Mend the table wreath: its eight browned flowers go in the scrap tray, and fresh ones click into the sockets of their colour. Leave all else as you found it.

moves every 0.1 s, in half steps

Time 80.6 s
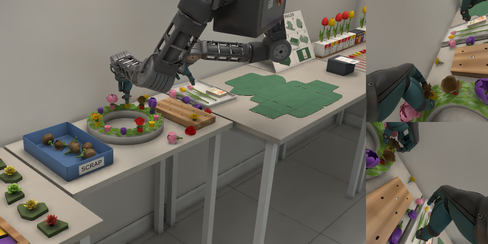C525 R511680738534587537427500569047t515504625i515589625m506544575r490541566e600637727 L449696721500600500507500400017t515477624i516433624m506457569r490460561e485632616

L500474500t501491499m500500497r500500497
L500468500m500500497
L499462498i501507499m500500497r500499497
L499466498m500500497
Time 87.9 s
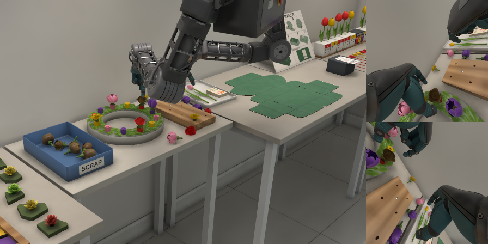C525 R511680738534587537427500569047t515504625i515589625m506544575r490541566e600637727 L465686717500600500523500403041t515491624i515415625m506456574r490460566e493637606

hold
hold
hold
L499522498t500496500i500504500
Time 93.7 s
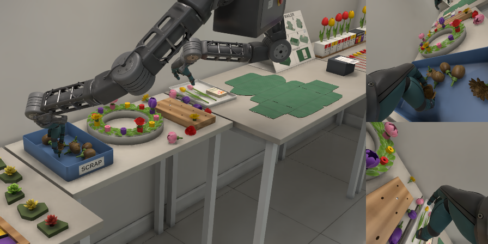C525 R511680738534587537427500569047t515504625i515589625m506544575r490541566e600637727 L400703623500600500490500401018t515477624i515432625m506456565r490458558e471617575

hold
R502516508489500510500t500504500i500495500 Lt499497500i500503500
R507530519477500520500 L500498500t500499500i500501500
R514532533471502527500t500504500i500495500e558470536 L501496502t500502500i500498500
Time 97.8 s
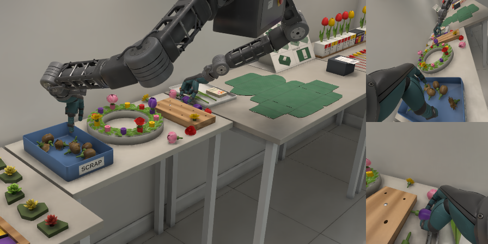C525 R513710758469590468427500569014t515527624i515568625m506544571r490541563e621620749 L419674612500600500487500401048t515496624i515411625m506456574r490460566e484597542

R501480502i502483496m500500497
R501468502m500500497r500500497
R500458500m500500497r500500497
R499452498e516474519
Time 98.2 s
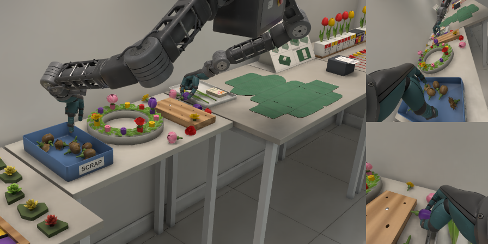C525 R513704758469590468427500569012t515528624i515566625m506544568r490541560e624617750 L419674612500600500487500401048t515496624i515411625m506456574r490460566e484597542

R500460500i503485495m500500497r500501497e511478519
R500478500e505488511
Rm500500497e501498502
R499500498t501516496m500501498r500501499
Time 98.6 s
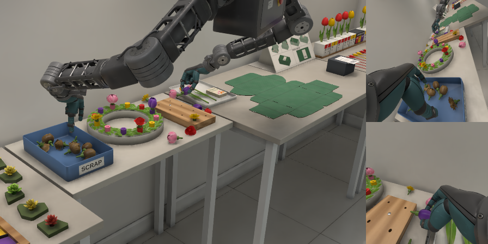C525 R513699758469590468427500569012t515528624i516565625m506544564r490542557e625614752 L420674612500600500487500401048t515496624i515411625m506456574r490460566e484597542

hold
hold
hold
R499466498511492499500
R498432496523484498500
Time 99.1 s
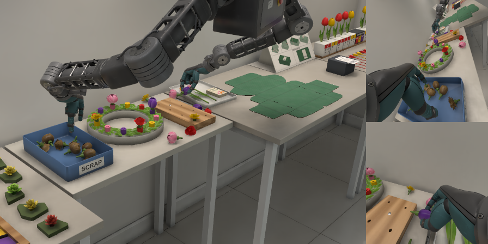C525 R512697758470590469426498567012t515528624i516565625m506545563r490542556e626613753 L419674612500600500487500401048t515496624i515411625m506456574r490460566e484597542

R492408493531478496500
R479410484532476498500
R456422470532474498500
R437444457534474497500
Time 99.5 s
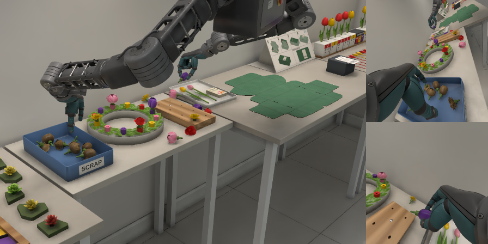C525 R509680756476596486416487553012t515528624i516565625m506545563r490542556e627609756 L420674612500600500487500401048t515496624i515411625m506456574r490460566e484597542

R421464447534474497500
R414480442532474498500
R414490442532474498500
R416494441532474498500
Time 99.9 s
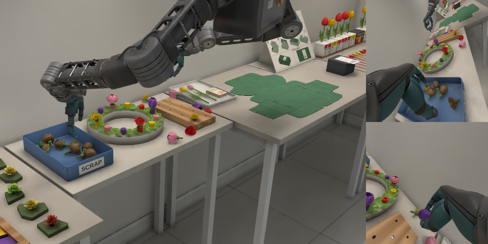C525 R493675746478598504408478533012t515528624i516565625m506545563r490542556e614621756 L419674612500600500487500401048t515496624i515411625m506456574r490460566e484597542

R416496441534476497500
R416498441534476497500e410550480
R416500441534474497500
R416500443532474498500
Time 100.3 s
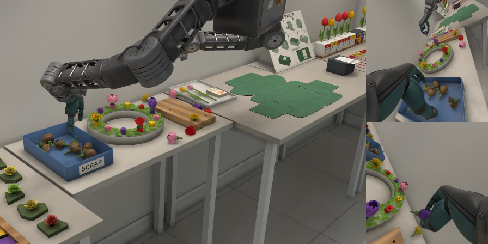C525 R475674735478595524404475511012t515528624i516565625m506545563r490542556e595631751 L419674612500600500487500401048t515496624i515411625m506456574r490460566e484597542

R416502443532474498500
R416502441532476498500
R416502441532476498500
R416502443532474498500
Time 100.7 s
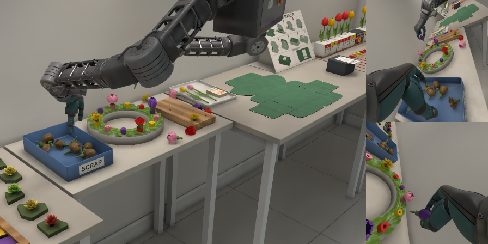C525 R458674724474588541403477489012t515528624i516565625m506545563r490542556e577637745 L419674612500600500487500401048t515496624i515411625m506456574r490460566e484597542

R417504445534474497500
R417506445534474497500
R416508443532474498500e408492471
R417512445532474498500e410486471
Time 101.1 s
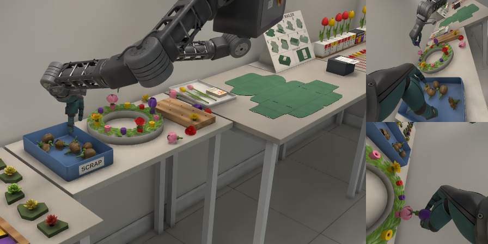C525 R441675713467577555407485467012t515528624i516565625m506545563r490542556e558637739 L419674612500600500487500401048t515496624i515411625m506456574r490460566e484597542

R421522447532476498500e414484466
R430536452532476498500
R452558466530476498500
R476568483528478498500t502515495r500501500
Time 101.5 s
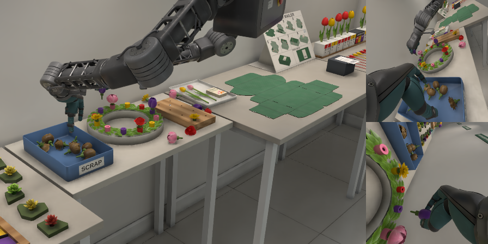C525 R427682704458563565414496449012t515528624i516565625m506545563r490542556e543634731 L419674612500600500487500401048t515496624i515411625m506456574r490460566e484597542

R496552495517486498500
hold
R500502500
R500500500
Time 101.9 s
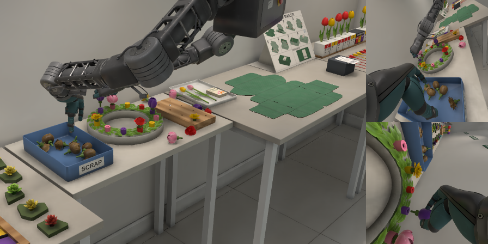C525 R426688703455558567417500444014t516527624i516567625m506545563r490543556e541633730 L419674612500600500487500401048t515496624i515411625m506456574r490460566e484597542

hold
R498500501499500498500
R497500504496500497500
R498504505496500497500
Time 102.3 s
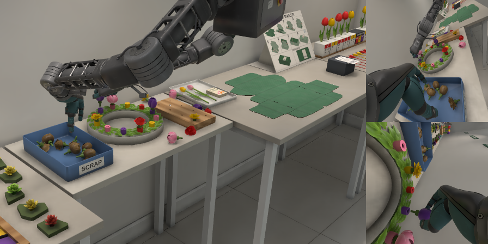C525 R425688703455560567417501444015t516526624i516568625m506545563r490543556e541633730 L419674612500600500487500401048t515496624i515411625m506456574r490460566e484597542

R500512504
R501518502
R500520500
R500522500
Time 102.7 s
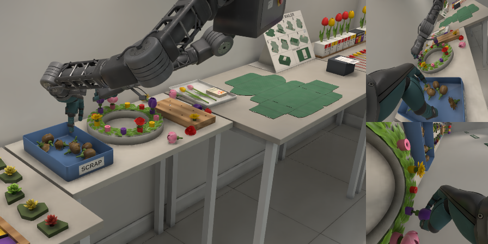C525 R426692704456560566417501444016t516526624i516568625m506545563r490543556e541633729 L419674612500600500487500401048t515496624i515411625m506456574r490459566e484597542

R500522500
R502520499
R502516499
R503514501
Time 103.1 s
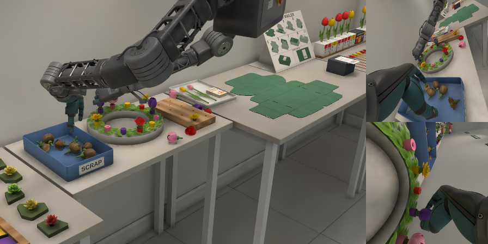C525 R426695703455560566417500444016t514526624i516568625m506545563r490543556e541633728 L419674612500600500487500401048t515496624i515411625m506456574r490460566e484597542

R504514503
R506514504
Rt506518496
R504512505
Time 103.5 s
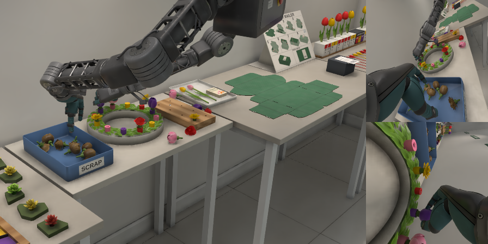C525 R426695703455560566417500444016t513525624i515568625m506545563r490543556e541633727 L419674612500600500487500401048t515496624i515411625m506456574r490460566e484597542

hold
hold
R501506502t504514497i501488497
R500504500t501505499i500496499
R500502500t500499500i500501500
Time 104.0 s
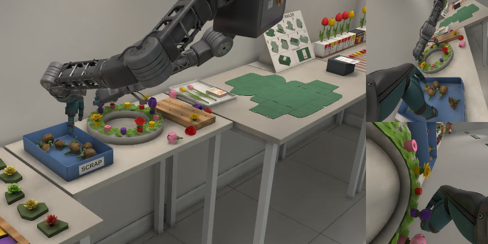C525 R426695703455560566417500444017t513524624i515568625m506545563r490543556e541633727 L419674612500600500487500401048t515496624i515411625m506456574r490459566e484597542

Rt500497500i501503500 L500498500
R498498501t500496500i500505500
R498492501t501483500i500518500m500499505r500498504
R500464500499498498500t502485500i500515500m500498507r500499505
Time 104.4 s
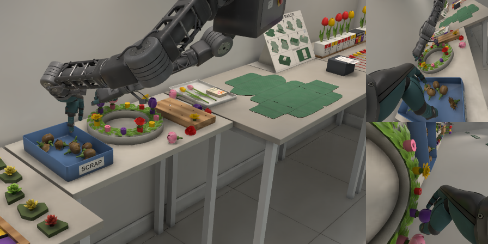C525 R426694703455560566417501444033t513514624i515581625m506544566r490542558e540633727 L419674612500600500487500401048t515496624i515411625m506456574r490460566e484597542

R504438498497496495500i500510500m500498507r500499505
R520436490495488485500m500500506r500499505e509494549
R537454480490482476500m500501504r500499504
R555476471490476469500m500501503r500499504
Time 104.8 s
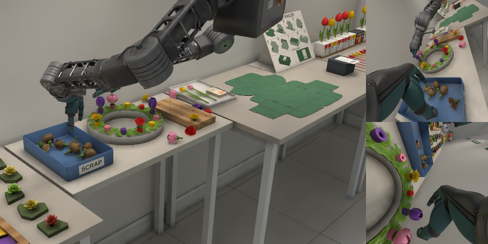C525 R431684700457568559423507436043t515507624i515586625m506543573r490541564e543632736 L419674612500600500487500401048t515496624i515411625m506456574r490460566e484597542

R564488462489476468500
R566494461489476468500
R564496462487476469500
R565498464487476469500
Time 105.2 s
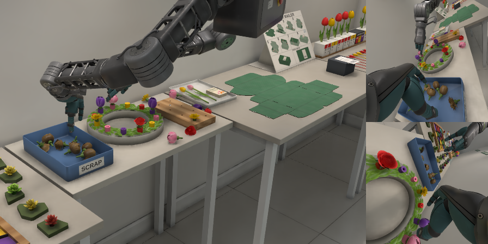C525 R444683692464581546439517423043t515507624i515586625m506544574r490541566e545631743 L419674612500600500487500401048t515496624i515411625m506456574r490460566e484597542

R565500464488476466500
R564500462488476466500
R563498460489476468500
R564500462487478469500
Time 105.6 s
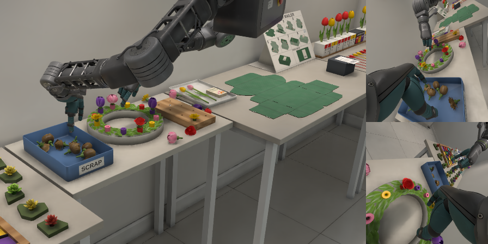C525 R458683684476591534457522412043t515507624i515586625m506544574r490541566e545629747 L419674612500600500487500401048t515496624i515411625m506456574r490460566e484597542

R564500462487478469500
R562500463489476468500
R561500461489476468500
R561502461489476468500
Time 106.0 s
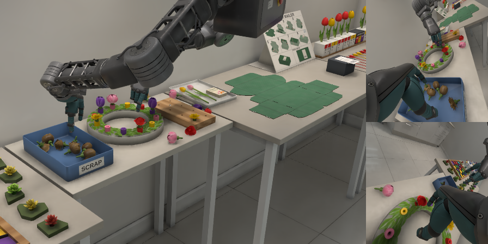C525 R471683676492597524477522405043t515507624i515586625m506544574r490541566e544628748 L419674612500600500487500401048t515496624i515411625m506456574r490460566e484597542

R561504461489476468500
R562506463489476468500
R561510461487476469500
R561516461486476467500
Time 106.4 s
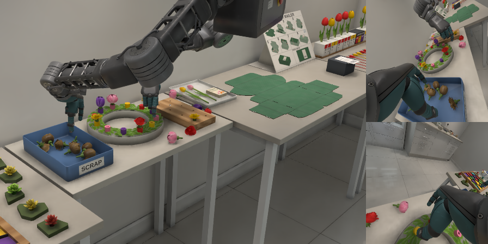C525 R484684668510598516498516401043t515507624i515586625m506544574r490541566e542629745 L419674612500600500487500401048t515496624i515411625m506456574r490460566e484597542

R558524463489476468500
R550538466489478468500
R540552474489478468500
R524566486489476468500
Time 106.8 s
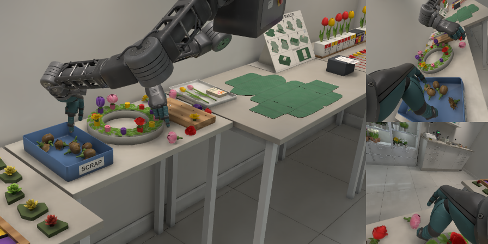C525 R495693661530595512517506402043t515507624i515586625m506544574r490541566e540631737 L420674612500600500487500401048t515496624i515411625m506456574r490459566e484597542

R508568494489478472500
R499546498492486484500
R498518501
hold
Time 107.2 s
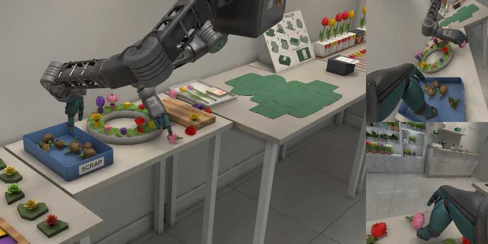C525 R495700661539592510526500404043t515507624i515586625m506544574r490541566e535630729 L419674612500600500487500401048t515496624i515411625m506456574r490459566e484597542

hold
hold
R509524505501500497500t500504500i500496500
R516544510502500495500t501510500i501490500m500500498r500500498
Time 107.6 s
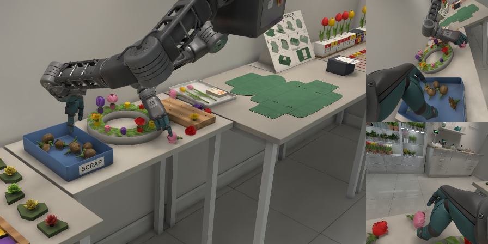C525 R496703662540591511526500403040t515509624i515584625m506544574r490541566e535630728 L419674612500600500487500401048t515496624i515411625m506456574r490459566e484597542

R520550508502500495500t500504500i500496500m499500500r500499500
R515536504t500500501i500501500m500500501
R510520502r500500501
Rt500498500
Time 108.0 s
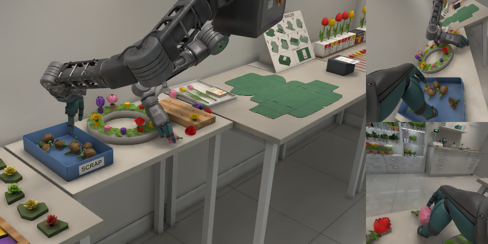C525 R499709663541590511526500403037t515511625i515582625m506544575r490540566e536631726 L420674612500600500487500401048t515496624i515411625m506456574r490460566e484597542

hold
hold
hold
Rt500512500i500488500
Rt500513500
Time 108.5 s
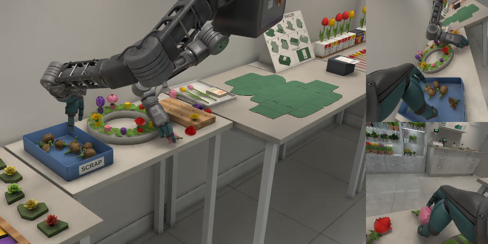C525 R499709663541590511526500403029t515516624i515576625m506544575r490540566e536631726 L419674612500600500487500401048t515496624i515411625m506456574r490460566e484597542

Rt500512500i500488500
Rt500501500i500499500
Rt500504499i501493499m500500499r500500499
Rt501511497i502486497m500500497r500500497
